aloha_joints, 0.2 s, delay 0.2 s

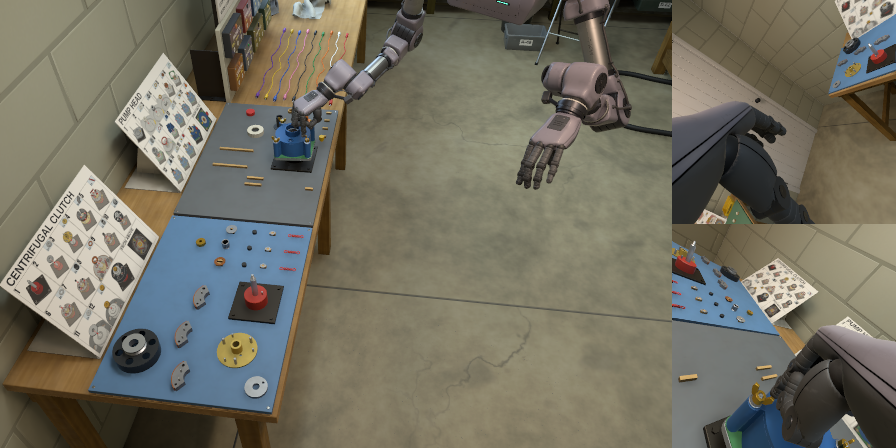R joints -17 13 102 -19 -37 39, 433 -384 137, 28 -10 -96, 90 -33 29, 0, tips 21 44 81, 20 46 124, 5 43 74, -11 40 66, -27 38 60. L joints 11 34 126 25 -82 1, 523 386 407, 26 20 -94, -95 24 -21, 96, tips 15 12 123, 26 -105 124, 5 -106 125, -16 -106 122, -40 -102 103. Torso joints 738. Base. Camera 1569 616 1213, -57 -43 -70, -61 80 0
[0.200, 0.599, 2.201, 0.440, -1.431, 0.025, 1.00, 0.015, 0.012, 0.123, 0.026, -0.105, 0.124, 0.005, -0.106, 0.125, -0.016, -0.106, 0.122, -0.040, -0.102, 0.103, -0.301, 0.220, 1.784, -0.330, -0.646, 0.688, 0.00, 0.021, 0.044, 0.081, 0.020, 0.046, 0.124, 0.005, 0.043, 0.074, -0.011, 0.040, 0.066, -0.027, 0.038, 0.060, 0.738, 0.000, 0.000, 0.000]

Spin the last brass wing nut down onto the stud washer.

[0.201, 0.602, 2.200, 0.441, -1.430, 0.025, 1.00, 0.015, 0.012, 0.123, 0.026, -0.105, 0.124, 0.005, -0.106, 0.125, -0.016, -0.106, 0.122, -0.040, -0.102, 0.103, -0.346, 0.175, 1.796, -0.392, -0.615, 0.709, 0.00, 0.021, 0.043, 0.080, 0.020, 0.048, 0.124, 0.005, 0.043, 0.075, -0.011, 0.040, 0.066, -0.027, 0.038, 0.060, 0.738, 0.000, 0.000, 0.000]
